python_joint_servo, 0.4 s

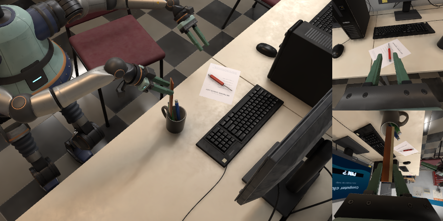R joints 89 -17 -77 56 -111 52 -165, 517 285 266, 38 65 -66, -87 50 -2, 29. L joints -33 55 50 84 -83 49 -45, 404 644 142, 86 0 -50, -1 -100 0, 30. Torso joints 283. Camera 973 -277 1172, -36 44 -82, 73 68 4
right.servo_j([1.550, -0.303, -1.351, 0.976, -1.931, 0.914, -2.881])
right.gripper.move(0.029)
left.servo_j([-0.576, 0.953, 0.876, 1.474, -1.443, 0.848, -0.778])
left.gripper.move(0.030)
torso.move(0.283)

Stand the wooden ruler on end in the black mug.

right.servo_j([1.468, -0.294, -1.415, 0.985, -1.982, 0.839, -2.863])
right.gripper.move(0.000)
left.servo_j([-0.580, 0.957, 0.884, 1.478, -1.444, 0.852, -0.771])
torso.move(0.281)
